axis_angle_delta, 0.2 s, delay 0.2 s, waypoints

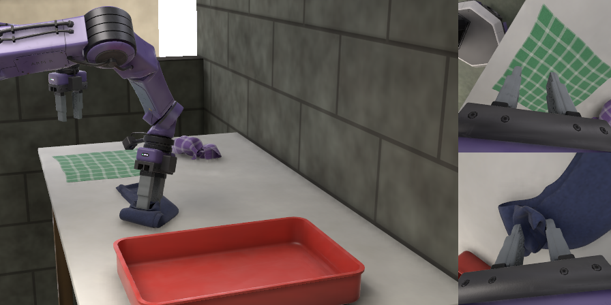R 454 -128 33, -24 -25 -94, 66 67 -35, 36. L 343 358 141, 0 0 -100, 89 46 0, 40. Base. Camera 155 -1511 550, 32 91 -27, 94 -33 1

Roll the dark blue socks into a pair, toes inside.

right position: 0.2 0.3 0.8; rotation: -0.35 0.12 -0.93 0.5
left position: 0.0 -0.1 0.0; rotation: 0.06 -0.14 0.99 0.9
base: 0.0 0.0 0.0
